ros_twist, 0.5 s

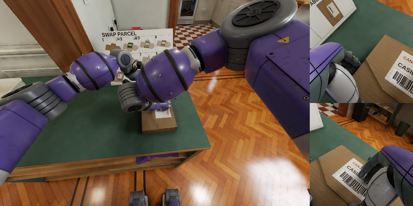R 463 -23 64, 23 8 -97, 35 -94 1, 52, tips 15 14 124, 21 80 125, 4 82 125, -13 80 122. L 548 26 55, -51 -13 -85, -79 46 40, 82, tips 15 2 124, 21 -96 125, 4 -95 126, -13 -96 121. Base. Camera 170 -3 475, 61 -3 -79, -5 -100 0

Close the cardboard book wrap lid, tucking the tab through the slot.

right_twist: {linear: {x: -0.002, y: 0.002, z: 0.018}, angular: {x: 0.00, y: 0.00, z: 0.00}}
right_gripper: {position: 0.052}
right_thumb: {thumb_x: 0.000, thumb_y: 0.000, thumb_z: 0.000}
right_index: {index_x: 0.000, index_y: 0.000, index_z: 0.000}
right_middle: {middle_x: -0.002, middle_y: -0.001, middle_z: -0.002}
right_ring: {ring_x: -0.001, ring_y: 0.002, ring_z: 0.000}
left_twist: {linear: {x: 0.013, y: 0.002, z: 0.002}, angular: {x: 0.00, y: 0.00, z: 0.00}}
left_gripper: {position: 0.081}
left_thumb: {thumb_x: 0.000, thumb_y: 0.000, thumb_z: 0.000}
left_index: {index_x: 0.001, index_y: 0.004, index_z: 0.000}
left_middle: {middle_x: 0.000, middle_y: 0.000, middle_z: 0.000}
left_ring: {ring_x: 0.000, ring_y: 0.000, ring_z: 0.000}
cmd_vel: {linear: {x: 0.000, y: 0.000}, angular: {z: 0.000}}
